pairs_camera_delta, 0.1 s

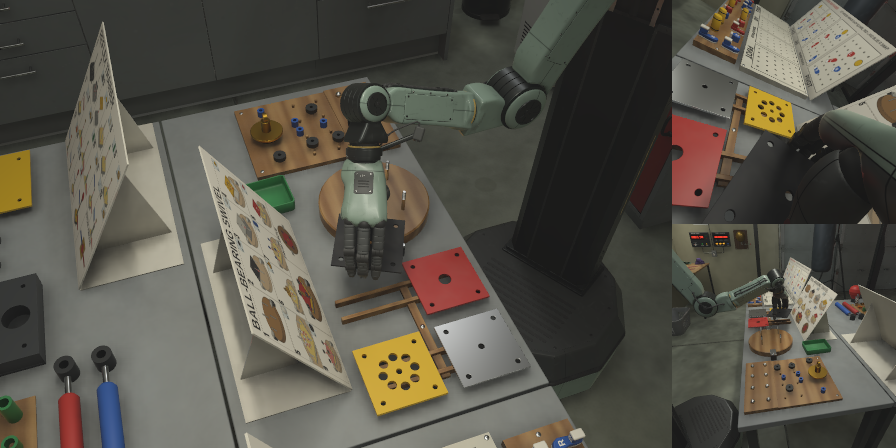R 71 33 1270, 5 67 74, -10 74 -66, 115, tips 21 -14 147, 27 131 146, 5 129 148, -16 129 144. Base. Camera 1071, -2 -66 -75

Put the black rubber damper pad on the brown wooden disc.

position x=+1 y=-19 z=+17 rotation rx=+0.3 ry=+6.1 rz=+6.6 grip=-6 thumb thumb_x=-2 thumb_y=+36 thumb_z=+3 index index_x=+0 index_y=-23 index_z=+6 middle middle_x=+0 middle_y=-11 middle_z=+2 ring ring_x=+0 ring_y=-7 ring_z=+2 | base forward=+0 left=+0 turn_left=+0.0
